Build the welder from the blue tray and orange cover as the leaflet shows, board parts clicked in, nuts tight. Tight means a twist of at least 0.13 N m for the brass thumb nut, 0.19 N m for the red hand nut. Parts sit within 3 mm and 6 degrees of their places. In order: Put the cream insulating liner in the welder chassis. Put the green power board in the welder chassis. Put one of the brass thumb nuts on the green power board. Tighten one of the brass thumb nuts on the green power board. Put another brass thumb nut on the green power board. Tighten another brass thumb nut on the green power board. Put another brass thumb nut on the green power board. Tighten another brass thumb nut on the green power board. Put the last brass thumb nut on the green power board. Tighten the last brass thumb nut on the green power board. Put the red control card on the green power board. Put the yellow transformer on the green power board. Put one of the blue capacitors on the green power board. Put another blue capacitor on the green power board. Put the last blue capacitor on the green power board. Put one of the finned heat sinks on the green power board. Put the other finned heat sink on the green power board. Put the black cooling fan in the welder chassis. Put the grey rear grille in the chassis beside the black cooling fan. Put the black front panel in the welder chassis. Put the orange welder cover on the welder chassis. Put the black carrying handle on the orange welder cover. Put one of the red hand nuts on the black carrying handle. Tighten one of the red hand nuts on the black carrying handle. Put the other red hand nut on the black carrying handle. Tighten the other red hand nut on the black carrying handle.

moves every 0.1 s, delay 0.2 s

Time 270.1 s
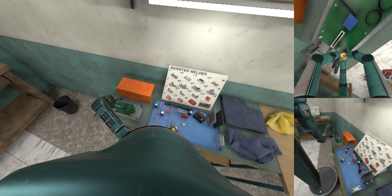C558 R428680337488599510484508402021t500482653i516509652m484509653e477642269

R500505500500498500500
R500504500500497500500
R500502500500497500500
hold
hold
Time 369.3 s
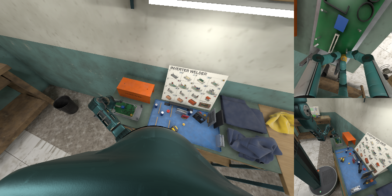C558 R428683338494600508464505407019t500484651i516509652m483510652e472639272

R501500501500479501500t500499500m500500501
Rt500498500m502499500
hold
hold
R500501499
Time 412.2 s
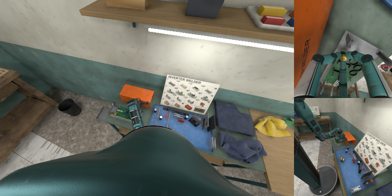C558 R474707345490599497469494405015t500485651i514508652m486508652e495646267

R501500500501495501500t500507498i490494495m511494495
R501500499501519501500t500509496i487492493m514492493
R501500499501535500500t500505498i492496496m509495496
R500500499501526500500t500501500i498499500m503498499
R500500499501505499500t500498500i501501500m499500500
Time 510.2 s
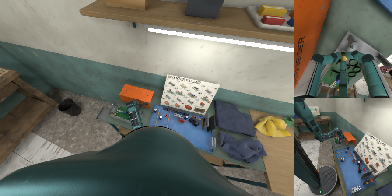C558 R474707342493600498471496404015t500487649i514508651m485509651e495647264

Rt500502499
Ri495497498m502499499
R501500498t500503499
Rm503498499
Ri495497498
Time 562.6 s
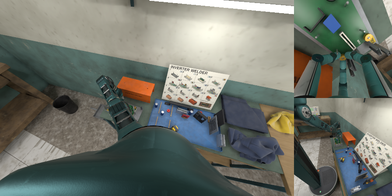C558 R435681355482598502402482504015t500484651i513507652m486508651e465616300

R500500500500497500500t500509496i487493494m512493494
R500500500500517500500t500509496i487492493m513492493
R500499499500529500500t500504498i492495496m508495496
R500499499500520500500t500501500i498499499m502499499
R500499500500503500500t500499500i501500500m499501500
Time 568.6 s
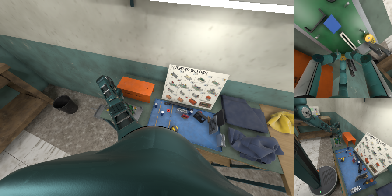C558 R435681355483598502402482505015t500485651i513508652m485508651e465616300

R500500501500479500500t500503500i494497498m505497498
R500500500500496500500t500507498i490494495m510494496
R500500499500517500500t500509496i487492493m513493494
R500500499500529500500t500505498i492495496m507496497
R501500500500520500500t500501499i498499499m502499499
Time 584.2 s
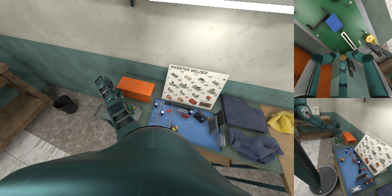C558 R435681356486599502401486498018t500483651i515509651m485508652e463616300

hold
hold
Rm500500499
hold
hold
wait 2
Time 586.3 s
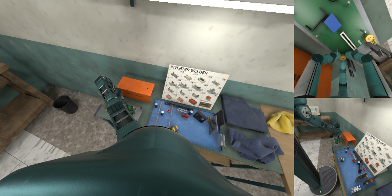C558 R435681356486599503401486503017t500483651i514508651m486508651e463615301

R501500500500483500500
R501500500500498500500t500508497i490494495m510494495
R500500500500515500500
R500500499500525500500t500506498i493496496m508495496
R501500499500518500500t500502499i498499499m503498499
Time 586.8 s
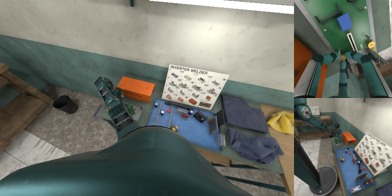C558 R435681356486599499403486480013t500484651i512507651m487507651e464618299

Rt500499500i501500500m499500500
R500500500t500498500i501501500m499501500
R500500500500496500500t500498500i501501500m498501500
R500500500500484500500t500498500i501501500
R500500500500475500500
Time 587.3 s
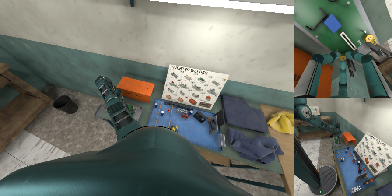C558 R435681355486599502401486504016t500483652i514508652m486508652e463615301

R500500500500482500500i502501500m499501500
R500500500500493500500t500499500i502501500
R500500500t500499500i503501500m498501500
Rt500498501
hold
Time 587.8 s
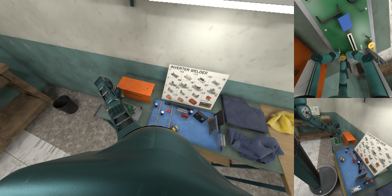C558 R435681355486599498404486477020t500481652i516509652m484509652e464618298

hold
hold
Rt500499500
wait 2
Rt500504501i497498501m503498501
R500500500500501500500
Rt500504500m503498500
R500501500500504500500t500503498i496497498m505497498
R500501500500516500500t500501500i499499500m501499500
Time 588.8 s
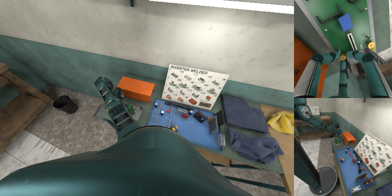C558 R435681356486599498404486477021t500482652i517510652m483510652e464618299

R500500499500525500500t500497500i502501500m498501500
R500500499500518500500t500494500i505503500m495503500
Rt500494500i505503500m494503500
R500500500500500500500t500494501i503502500m497502500
R500500500500496500500t500500501i497499500m503498500
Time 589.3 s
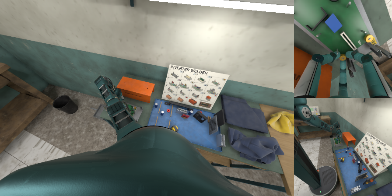C558 R435681355486599502401486502018t500483652i515509652m485509653e463615301

R500500500500484500500t500503501
R500500501500475500500i496498500
R500500501500482500500t500501500i499499500
R500500500500497500500t500504498i494497497m506497497
R500501500500515500500t500508496i490494495m510494495
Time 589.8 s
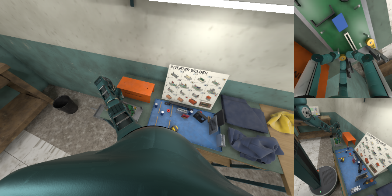C558 R435681355486599500402486488020t500481652i516509652m484509652e464617299

R500500500500526500500t500509496i488493494m512493494
R500499500500519500500t500505498i494496497m507496497
Rt500499500i501501500m500500499
R501499500500500501500t500495501i506503501m495503501
R501500500500496501500t500499500i500500501m501500500
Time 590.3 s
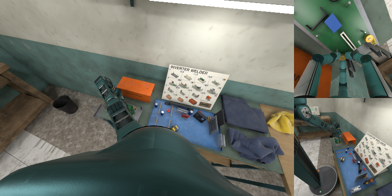C558 R435681355487599502401487503013t500484651i512507651m487508651e463615301

R500500500500484500500t500505499i494496498m507496498
R499500500500475500500t500510496i487493494m513493494
R500500500500482500500t500510496i487492493m513492493
R500500500500497500500
R500500499500515500500
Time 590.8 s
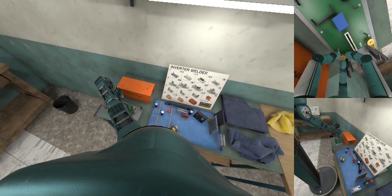C558 R435681356486599499402486483014t500484652i513507652m487507652e464617299

R500500499500526500500t500506497i491495495m509495495
R500500499500518500500t500502499i497498499m503498499
Rt500499500i501500500m499500500
R500500499500500500500t500499500i501501500m499501500
R500500500500497500500t500498500i502501500m498501500
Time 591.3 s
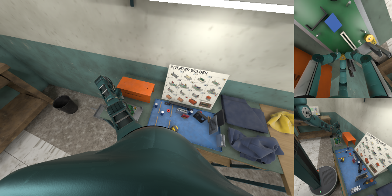C558 R435681355486599502401486503014t500484651i513507652m487507652e463615301

R500500500500485500500t500498500i502501500
R500500500500474500500m499501500
R501500500500481500500
Ri502501500m498501500
Ri502501500
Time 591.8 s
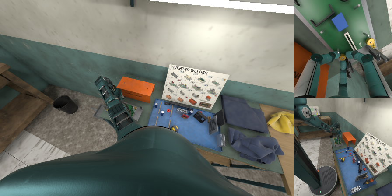C558 R435681355486599499403486483019t500481652i515509652m485509652e464617299

Rt500499500
Ri502501500m499501500
Rt500498501
Ri501501501
Rm499501501
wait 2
R500500501
R499500501t500499501
hold
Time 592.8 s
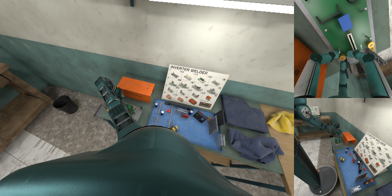C558 R435681355486599498404486477025t500480652i518511653m482511653e464618298

hold
Rt500499500
hold
hold
Rt500499500
Rt500505500i495497500m505497500
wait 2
Rt500503498i495497497m505497497
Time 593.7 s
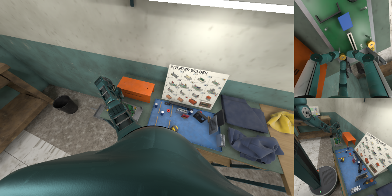C558 R435681356486599498404486477022t500481653i517510653m483510653e464618299

R500500500500508500500t500502500i499500500m501500500
R500500500500523500500
R500500500500524500500t500496500i505503500m495503500
R500500499500512500500t500495500i505503500
R500500499500502500500t500495500
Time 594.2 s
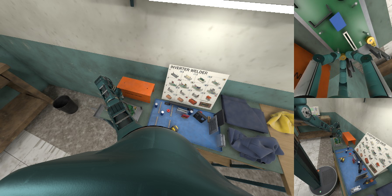C558 R435681356486599502401486498017t500483653i515508653m486508653e463616300

Rt500496500i502501500
R500500500500491500500t500499500i499499499m501500500
R500500501500478500500t500504499i494496498m505497498
R500500501500477500500t500509497i489494495m510494495
R500500500500488500500t500511495i487492493m513492493
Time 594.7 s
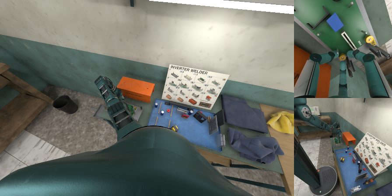C558 R435681356486599501401486493025t500479652i518510652m482510652e463616300

R500500500500506500500t500497501i503502501m497502502
R500500500500523500500t500500501i499499500m500500501
R501500500500524500500t500501500i499500500
R501500500500513500500t500502499m502499498
R500499500500495500500i499499499m501499499
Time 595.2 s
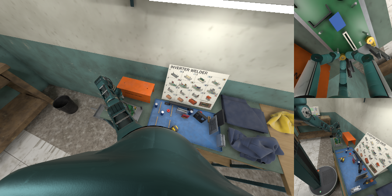C558 R435681356486599502401486498017t500482652i514508651m486508651e463616300

R500499500500477500500
R500500500500475500500
R500500500500487500500
R500500500m501499499
hold
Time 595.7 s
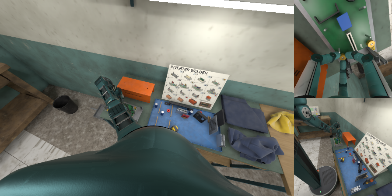C558 R435681356486599499403486480016t500483651i514508651m486508651e464618299

hold
Rm502499499
Ri498499499
Rt500502499
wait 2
R500500500501500498500t500500499i499500499m501499498
R500500500502500496500
Rt500499500m501500499
hold
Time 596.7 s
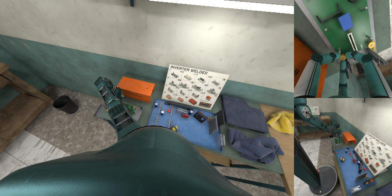C558 R435681356487599499404487477016t500483650i514508650m486508650e464618298

hold
hold
hold
R500499500t500497501i502501501m497502502
Rt500501500i498499499m501499500
R501499500t500505498i493496497m506496498
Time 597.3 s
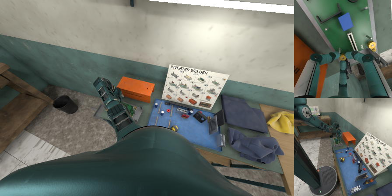C558 R435681356489599500403489477017t500482650i514508650m486508649e463617298

Rt500508497i490494495m510494495
hold
Rt500495503i506503503m494503503
Rt500494504i507504504m493504504
Rt500494503i507504504m492504504
R500500500t500498501i503502502m497502502
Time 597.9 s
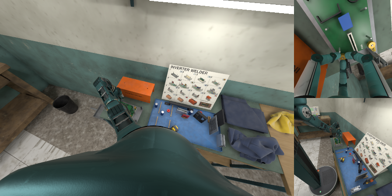C558 R435680356489599500403489477015t500484650i513508650m487508650e463618298

Rt500500499i500500499m500500499
Rt500501499m502499499
Ri499499499
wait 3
R500501500t500501500i499499500m501499500
R500502500t500503499i496498498m504497498
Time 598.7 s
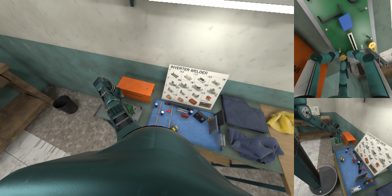C558 R435680356489599500403489477025t500479652i518510652m482510653e463618298

Rt500501500i499499500m501500500
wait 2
Rt500501500m500500501
R500500500500503500500t500503499i496498498m504497498
R500500499500515500500t500507497i491495495m510494495
R500499499500525500500t500508497i489494495m511494494
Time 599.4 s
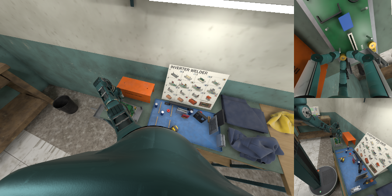C558 R435681356489599500403490477022t500481652i517510652m483510653e463617298

R500498500500518500500t500504498i494497497m506496496
R500497500500503500500t500499500i500500501m501500499
R500499500500486500500t500497501i504502501m497502501
R501500500500475500500t500497502i504502502m496502502
R501501500500482500500t500497501i504502501m496502502
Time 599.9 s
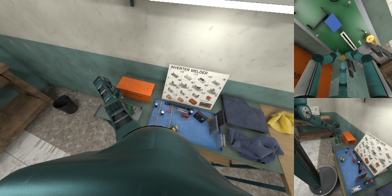C558 R435681355490599503401490501015t500483651i513508651m487508651e462614300

R500501500500493500500i502501501m498501501
Rt500499500
hold
hold
hold
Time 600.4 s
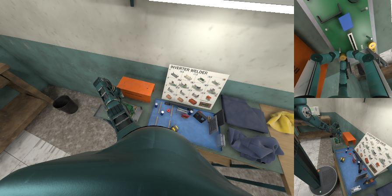C558 R435681356489599500403490476023t500480652i517510653m483510653e463618298

Rt500501500
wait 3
R500501500500501500500i499499499m501499499
R500500500500504500500t500504499i494497498m506497498
R500500499500515500500t500507497i490494495m510494495
R500499500500524500500t500508496i489494494m511494494
R500498500500517500500t500504498i494497497m506496497
R501497500500503500500t500499500i500500501m501500500
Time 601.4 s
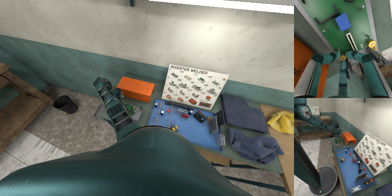C558 R435681356489599502401490487015t500484652i513508651m486508651e462616299

R501498500500487500500t500497501i504502502m497502501
R501500501500476500500t500499500i501500500m500500501
R500501500500482500500t500504498i495497497m506497497
R500501500500496500500t500509496i489494494m511493494
R500501500500514500500t500509496i488493494m513493493
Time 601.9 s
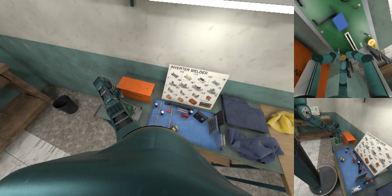C558 R435681356489599501402490483018t500482652i515509652m485509652e463617299

R500499499500525500500t500504499i493496497m507496497
R500498499500518500500t500501500i498499499m502499499
R500498500500503500500t500499500i501501500m499501500
R500499500500486500500
R500501500500475500500
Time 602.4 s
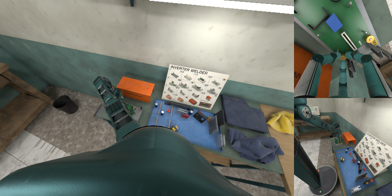C558 R435681355490599503401490501014t500485651i513507651m487508651e462614301

R500501500500482500500
R500501500
R500501500500499500500
hold
hold
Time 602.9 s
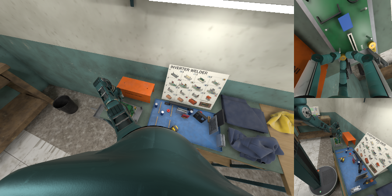C558 R435681356489599500403490477017t500484651i514508651m485508652e463617298

Rm501499500
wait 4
R500499500500499500500
R500497501t500499500
hold
hold
Rt500501500m500500499
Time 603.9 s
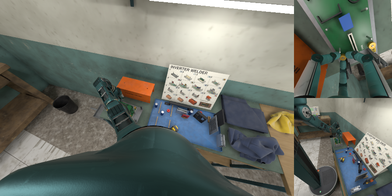C558 R435681356489599500403490476017t500483651i514508651m486508652e463618298

R500500500m499500500
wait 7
R500501500t500498501i501500501
R500502500t500501500i497498499m504497498
R500502500t500502499i496498498m505497498
R500501500500503500500t500503499i495497498m505497498
R500500500500515500500t500503499i495497498m505497498
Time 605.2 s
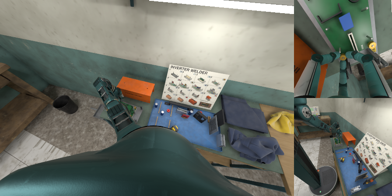C558 R435681356489599500403490476017t500483651i515508652m486508651e463617298

R500499499500525500500i496498498m504498498
R500498500500519500500t500501499i499499499m501499499
R500498500t500499500i501500500m499500500
hold
R500498500500496500500
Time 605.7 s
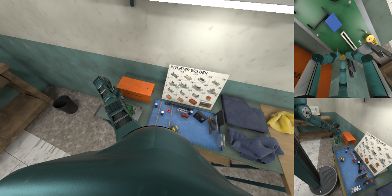C558 R435681356490599503401490503016t500483651i514508651m487508651e461613301

R500499500500484500500
R501500500500475500500
R501500500500482500500
R500500500500493500500t500501500
hold
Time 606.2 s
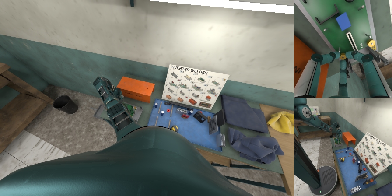C558 R435680356489599500403490478017t500482651i515508651m486508651e463617299

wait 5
Rt500500499i500500499
hold
hold
hold
R500501500t500499502i501501502m500500501
R500503500t500501502i500500502
R500502500500501500500i499499502
R500500500500504500500t500502499i496498498m505497498
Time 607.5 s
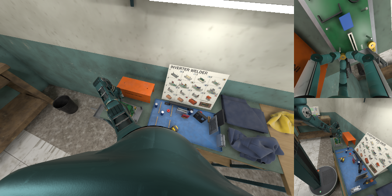C558 R435680356489599500404490476017t500483651i515509651m486508651e463618298

R500500499500515500500t500506497i491495495m510494495
R500500499500525500500t500506497
R501498500500519500500t500502500i498499500m502499499
R501497500t500499501i502501502m498501501
R500497500500500500500t500498501i503502501m497502501
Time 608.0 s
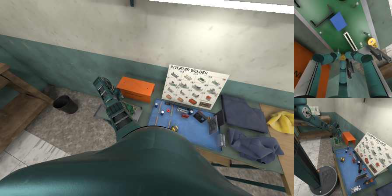C558 R435681356490599503401490497014t500484652i513508651m488507652e462614300

R500498500500496500500t500497500i503502500m497502500
R500500500500485500500m497502500
R500501500499475500500t500501500i499500500m501500500
R500501500500481500500t500505498i494497498m505497498
R500502500t500502500i498499500m501499500
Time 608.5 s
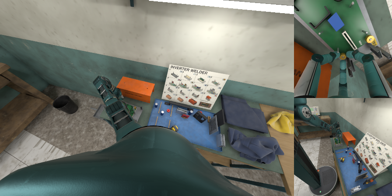C558 R435680356490599502401490493021t500481652i517510652m484509652e462615300

R500502500t500502499i498499499m502499499
R500501500500503500500t500505498i495497497m506497497
R500500500500516500500t500509496i490494494m510494494
R500499500500526500500t500506497i493496496m508496496
R500498500500518500500t500501499i498499499m502499499
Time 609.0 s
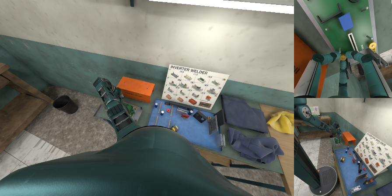C558 R435681356489599501403490478015t500484652i514508651m486508651e463617298

R500497500t500498501i501501501m498501501
Rt500498501i502501501m498501501
R500498500500497500500t500498500i502501500m498501500
R500500500500485500500
R501501500500475500500
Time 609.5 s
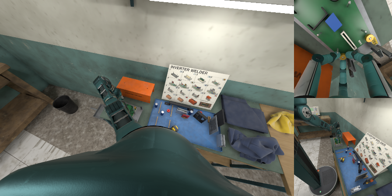C558 R435680356490599503401490502017t500483652i515508652m486508652e462613301

R501500500500482500500t500499500m499501500
R500500500500493500500i501501501m498501501
Rt500499501
hold
hold
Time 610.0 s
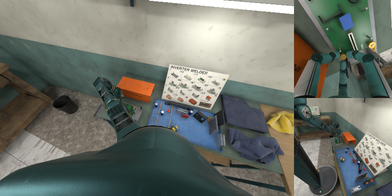C558 R435680356489599500403490476021t500481652i516509652m484509652e463618298

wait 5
R500501499
R500502499
R500502499500501500500
hold
hold
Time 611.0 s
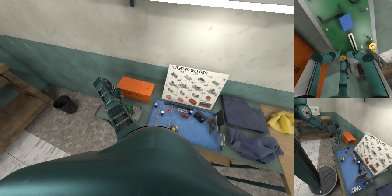C558 R435681356489599500403490476022t500480653i517510652m483510652e463618298

Rt500503500i498499500m502499500
R500501500500504500500t500502499i498499499m502499499
R500501500500516500500t500506498i493496497m507496497
R500500500500525501500t500506497i491495496m509495496
R500499500500517501500t500504499i495497498m505497498
R500499500499502500500t500499500i501500500m501500500
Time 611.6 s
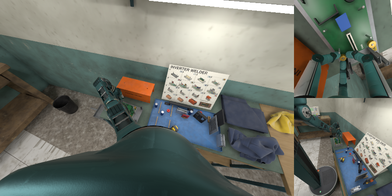C558 R435681356490599502401490487017t500484652i515508651m485509651e462616299

R500499500499486500500t500496501i504502501m497502501
R500500500500475500500t500500501i500500501m500500501
R500500500501482500500t500505498i494497498m506497497
R500500500500497500500t500510496i488493494m512493494
R500500500500514500500
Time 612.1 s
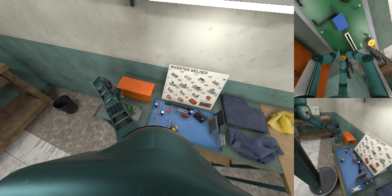C558 R435681355489599500402489482019t500482652i515509652m485509652e463617299

R500500500500525500500t500504498i495497497m506497497
R500499500500518500500t500501500i499499500m502499500
R500499500500503500500t500499500i501500500m499501500
R500500500500486500500t500498500i501501500m498501500
R500500500500475500500t500501500i499500500m501499500
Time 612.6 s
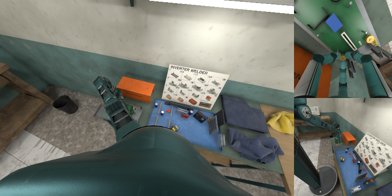C558 R435681355490599503401490502014t500484652i513507651m486508652e462614301

R500500500500482500500t500504499i495497498m506497498
R500500500500497500500t500508497i491495496m510494496
R500500500500515500500t500509496i489494495m512493494
R500500500500525500500t500506497i492496496m508495496
R500500500500517500500t500502499i498499499m502499499
